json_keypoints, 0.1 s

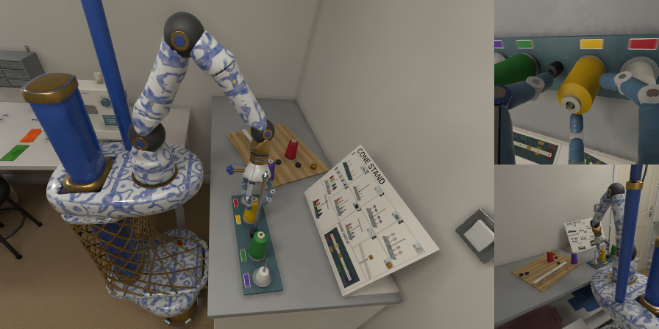R 409 -136 962, -4 -30 -95, 49 83 -28, 60, tips 0 -38 146, 33 19 146, -33 19 146. Base. Camera 274 -671 1603, 13 74 -66, 99 -10 9
{"arm": {"points": [414.0, -100.2, 1076.9, 389.3, -168.7, 973.5, 428.8, -102.5, 951.3], "thumb": [0.0, -38.3, 145.9], "index": [33.1, 19.1, 146.2], "middle": [-32.8, 18.7, 146.2]}, "base": [0.0, 0.0, 0.000]}

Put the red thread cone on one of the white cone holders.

{"arm": {"points": [419.8, -93.0, 1113.8, 396.4, -154.2, 1005.6, 434.2, -85.5, 988.3], "thumb": [0.0, -38.3, 147.0], "index": [33.2, 19.1, 146.1], "middle": [-32.9, 18.8, 146.1]}}
